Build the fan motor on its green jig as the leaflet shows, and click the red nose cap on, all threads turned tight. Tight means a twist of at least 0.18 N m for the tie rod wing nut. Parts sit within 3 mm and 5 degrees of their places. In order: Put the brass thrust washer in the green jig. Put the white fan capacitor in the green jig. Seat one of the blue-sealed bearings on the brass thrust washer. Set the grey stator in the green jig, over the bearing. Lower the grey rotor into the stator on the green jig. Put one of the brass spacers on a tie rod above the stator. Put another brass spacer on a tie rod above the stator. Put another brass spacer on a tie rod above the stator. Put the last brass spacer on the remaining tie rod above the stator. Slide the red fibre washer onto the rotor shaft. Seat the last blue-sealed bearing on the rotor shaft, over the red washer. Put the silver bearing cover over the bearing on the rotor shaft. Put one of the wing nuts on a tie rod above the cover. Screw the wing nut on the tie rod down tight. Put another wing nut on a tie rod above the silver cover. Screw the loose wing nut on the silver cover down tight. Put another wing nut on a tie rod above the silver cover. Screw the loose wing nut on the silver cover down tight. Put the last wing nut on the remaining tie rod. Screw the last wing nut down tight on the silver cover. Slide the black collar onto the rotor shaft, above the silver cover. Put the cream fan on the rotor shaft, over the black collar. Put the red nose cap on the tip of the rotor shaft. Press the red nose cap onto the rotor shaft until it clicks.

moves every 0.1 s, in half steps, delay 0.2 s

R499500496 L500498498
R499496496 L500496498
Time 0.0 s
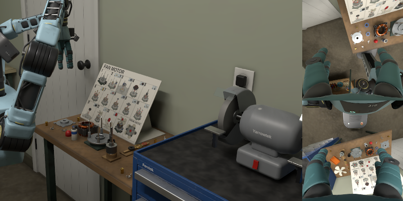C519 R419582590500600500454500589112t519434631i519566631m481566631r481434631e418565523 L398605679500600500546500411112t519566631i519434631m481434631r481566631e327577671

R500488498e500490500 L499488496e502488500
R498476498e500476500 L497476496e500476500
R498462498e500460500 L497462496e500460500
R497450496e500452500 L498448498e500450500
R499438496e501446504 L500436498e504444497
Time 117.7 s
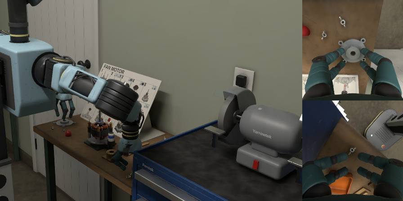C519 R485673552500600500401500513019t519483609i519518610m481518609r481482610e478583484 L402667671500600499432500573036t519526631i519474631m481474631r481526631e332583687

L498498498
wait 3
L502500498
hold
hold
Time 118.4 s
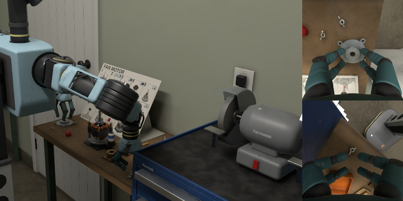C519 R486673552500600500401500513019t519483609i519518610m481518609r481482610e478583484 L401668671500600500432500573036t519526631i519474631m481474631r481526631e333583687

hold
hold
L498514500
L498528500502500500500
L498536500
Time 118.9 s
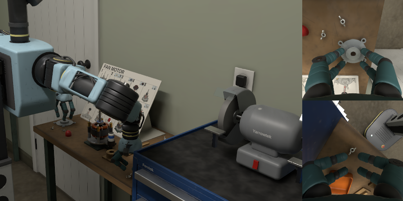C519 R486673552500600500401500513019t519483609i519518610m481518609r481482610e478583484 L402668670500600500432500573036t519526631i519474631m481474631r481526631e333583687

L498534500
L496522499
hold
hold
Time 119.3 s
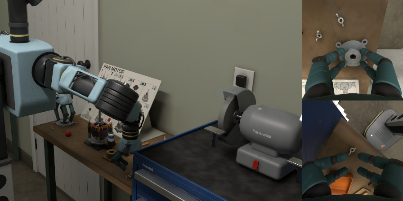C519 R486673552500600500401500513019t519483609i519518610m481518609r481482610e478583484 L402673671500600500432500573036t519526631i519474631m481474631r481526631e335585687

hold
L498504498500500500500
hold
L498504500t500488500i500512500m500512500r500489500
hold
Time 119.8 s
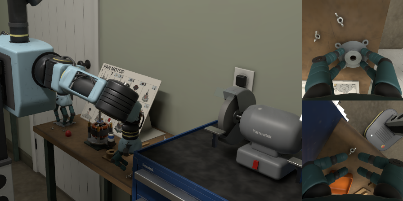C519 R486673552500600500401500513019t519483609i519518610m481518609r481482610e478583484 L402673670500600500432500573036t519526631i519474631m481474631r481526631e335585687

Lt500491500i500508500m500508500r500492500
Lt500497498i500506497m500506497r500493497
Lt500491495i500515493m500514493r500485493
Lt500486494i500522490m500521490r500478490
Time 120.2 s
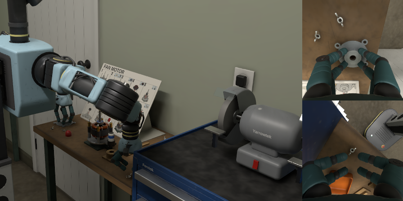C519 R485673552500600500401500513019t519483609i519518610m481518609r481482610e478583484 L402673671500600500432500573023t519520632i519480632m481481632r481520632e335585687

Li500520491r500480491
Lt499488495i500519492m500518492
hold
hold
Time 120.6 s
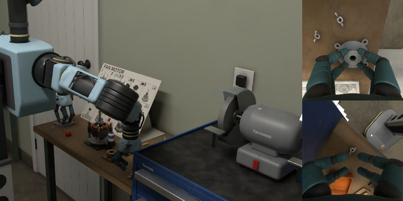C519 R486673552500600500401500513019t519483609i519518610m481518609r481482610e478583484 L402674671500600500432500573020t519518630i519482630m481483630r481518630e335585687

L498490498
L499472496
L507446489
L515426480
L522412473500502500500
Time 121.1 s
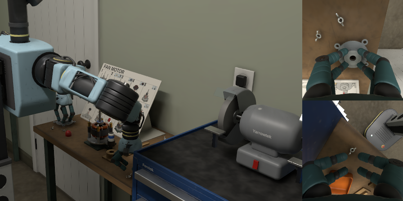C519 R486673552500600500401500513019t519483609i519518610m481518609r481482610e478583484 L402672670500600500432500573020t519518629i519482630m481483630r481518630e334585687

L527406466
L533402461500504500500
L535400459e533462507
L535402459
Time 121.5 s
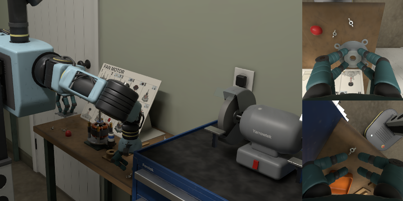C519 R485673552500600500401500513019t519483609i519518610m481518609r481482610e478583484 L406658666500600500432500574020t519518629i519482630m481483630r481518630e335582688

L536402456500502500500
L540406452500504500500
L545412447
L552426440498504500500
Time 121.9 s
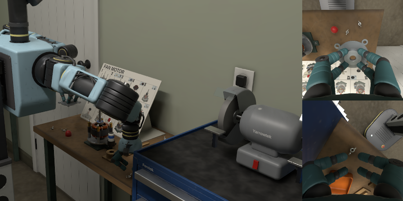C519 R486673552500600500401500513019t519483609i519518610m481518609r481482610e478583484 L412641659500600501434500575020t519518629i519482630m481483630r481518630e341576689

L559444431498506500500
L566462422e605470487
L571478417500506500500e612474480
L573490415500506500500e615480472
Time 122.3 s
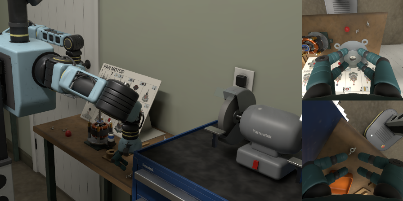C519 R486673552500600500401500513019t519483609i519518610m481518609r481482610e478583484 L421630650500600501436500577020t519518629i519482630m481483630r481518630e353570689

L573498415500506498500e612488464
L573504415500506498500
L573508417
L571510419500506498500
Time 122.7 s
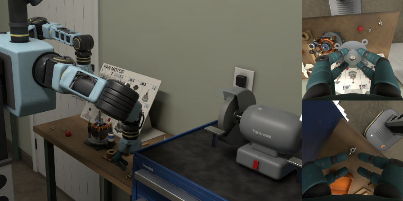C519 R486673552500600500401500513019t519483609i519518610m481518609r481482610e478583484 L433628636499600501438499578020t519518629i519482630m481483630r481518630e372566685

L568510424
L559510431
L548510443498504498500e556502456
L533508459e540502466
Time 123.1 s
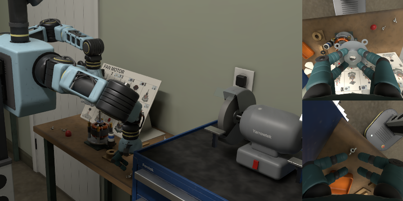C519 R486673552500600500401500513019t519483609i519518610m481518609r481482610e478583484 L445630623499600501440498580020t519518629i519482630m481483630r481518630e389567676

L517504479
hold
L500500498
L498500500500500498500
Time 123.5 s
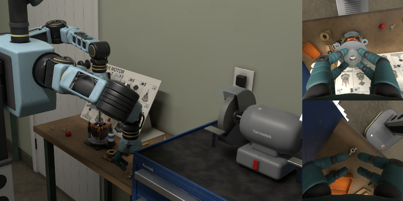C519 R486673552500600500401500513019t519483609i519518610m481518609r481482610e478583484 L451631616499600501442499581020t519518629i519482630m481483630r481518630e397567670

hold
L498500500
L498508502500504498500
L501520504500508498500
L498528502
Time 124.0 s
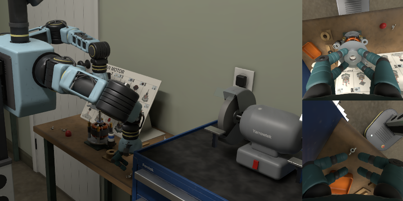C519 R486673552500600500401500513019t519483609i519518610m481518609r481482610e478583484 L451631616500600500442500581020t519518629i519482630m481483630r481518630e397567670

L498534502
L498542500
L498550500
L498554500
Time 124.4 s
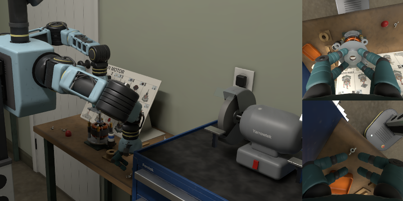C519 R486673552500600500401500513019t519483609i519518610m481518609r481482610e478583484 L451635617501600500444500583020t519518629i519482630m481483630r481518630e397569670

L496552501
L496542501
L496532501
L498524500
